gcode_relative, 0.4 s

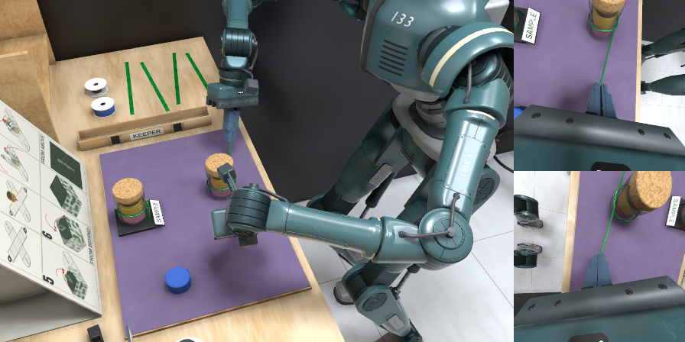R 450 -43 919, 22 34 -91, 88 33 34, 0. L 500 220 913, -7 -57 -82, -99 11 0, 1. Base. Camera 659 910 1714, -20 -71 -68, -95 30 -3

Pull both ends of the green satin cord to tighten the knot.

T1 G91 G1 X-0.9 Y-4.0 Z-1.6
T2 G91 G1 X0.7 Y4.0 Z-1.6 A0.0 B0.0 C0.0 S0.0
